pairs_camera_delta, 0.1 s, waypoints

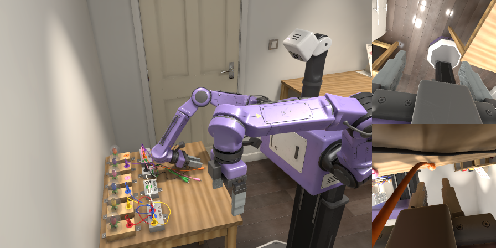R 63 198 1398, 90 26 34, -21 -44 87, 28. L 105 185 705, 5 88 47, -36 -42 83, 94. Base. Camera 882, -6 -88 -47

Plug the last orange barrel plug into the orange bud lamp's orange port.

R: position x=+9 y=+14 z=+10 rotation rx=-1.0 ry=-2.4 rz=+5.9 grip=-4 | L: position x=+0 y=+0 z=+0 | base forward=+0 left=+0 turn_left=+0.0
